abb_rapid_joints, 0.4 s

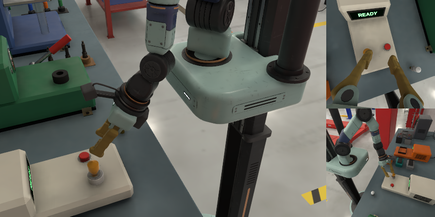R joints -36 34 136 -102 30 -18, 341 72 127, 49 -24 -83, -45 -89 -1, 42. Torso joints 864. Camera 419 617 608, -30 -74 -60, -93 38 -1
MoveAbsJ [-36.4,34.3,135.5,-101.8,29.9,-17.7], vmax, fine, tool0;
g_MoveTo 41.6;
Set_torso [863.5];

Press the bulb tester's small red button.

MoveAbsJ [-31.9,33.7,137.4,-103.9,29.5,-16.4], vmax, fine, tool0;
g_MoveTo 1.2;
